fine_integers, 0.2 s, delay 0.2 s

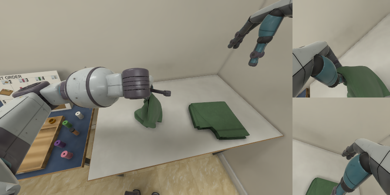R 604 -317 493, 0 0 -100, 100 0 0, 119, tips 21 -14 152, 30 130 154, 6 130 155. L 556 40 260, 14 0 -99, -99 -1 -14, 0, tips 19 -44 154, 25 -64 155, 5 -62 154. Base. Camera 193 8 661, 65 7 -76, 11 -99 0
60378,-31651,49343,-22208,-22204,5,11900,2125,-1356,15191,2996,12957,15361,573,13025,15452,55583,3964,25963,-21605,21451,-1531,0,1934,-4432,15367,2547,-6366,15476,549,-6231,15378,0,0,0

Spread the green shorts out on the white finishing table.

60358,-31634,49396,-22211,-22208,-4,11900,2124,-1353,15192,2996,12954,15362,572,13022,15453,57005,4023,32903,-21069,20933,-2365,0,2479,-7353,14237,2896,-4418,14647,694,-5494,15023,1,0,0
